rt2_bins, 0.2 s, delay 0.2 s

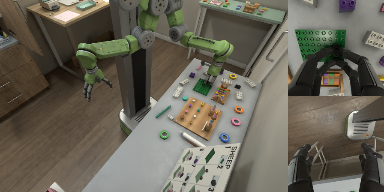R 51 -406 103, 0 0 -100, 0 100 0, 126, tips 18 -74 147, 18 74 147, -18 74 147, -18 -74 147. L 411 194 27, 0 0 -100, -22 98 0, 8, tips 19 13 145, 18 -12 146, -18 -4 145, -18 4 145. Base. Camera 681 -634 786, -48 44 -76, 68 74 0

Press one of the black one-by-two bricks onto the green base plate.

0 128 128 128 128 128 128 0 128 128 128 128 128 128 128 128 128 128 128 128 128 128 128 128 128 128 255 128 128 128 128 128 128 128 128 128 128 128 128 128 128 128
